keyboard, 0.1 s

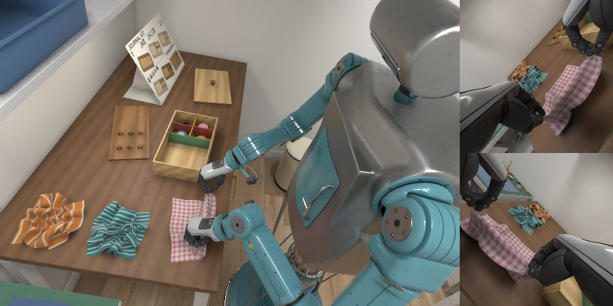R 43 760 591, -1 100 0, -100 -1 -2, 0, tips 16 45 122, 22 55 125, 5 53 123. L 23 762 405, 0 100 0, 96 0 -27, 0, tips 12 -45 122, 23 -53 125, 4 -51 123. Base. Camera 853, 10 70 71, 99 -14 0

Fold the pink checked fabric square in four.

R> d2 f2 L> d1 f2
